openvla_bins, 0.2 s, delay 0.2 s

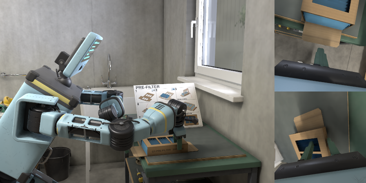R 197 255 1270, 10 87 49, 20 46 -86, 45. L -52 288 1273, 41 88 23, 19 16 -97, 0. Base. Camera 1294, -1 -98 -17

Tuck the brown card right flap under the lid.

128 127 128 103 127 129 139 128 128 128 128 128 128 0 128 128 128
